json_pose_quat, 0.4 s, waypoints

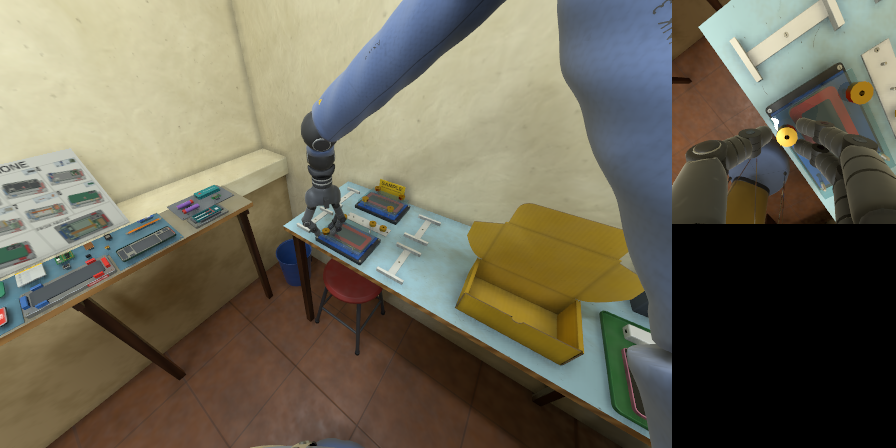R 714 120 67, 0 -1 -100, 40 -92 1, 29, tips 0 -27 176, 15 25 178, -15 25 178. Base. Camera 141 9 580, 76 9 -64, 12 -99 0
{"arm": {"position": [0.714, 0.120, 0.067], "rotation": [0.003, 0.979, 0.205, -0.001], "gripper": 0.029, "thumb": [0.000, -0.027, 0.176], "index": [0.015, 0.025, 0.178], "middle": [-0.015, 0.025, 0.178]}, "base": [0.000, 0.000, 0.000]}

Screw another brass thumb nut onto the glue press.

{"arm": {"position": [0.714, 0.117, 0.067], "rotation": [-0.002, 0.807, 0.591, 0.001], "gripper": 0.021, "thumb": [0.000, -0.023, 0.176], "index": [0.015, 0.021, 0.178], "middle": [-0.015, 0.021, 0.178]}}
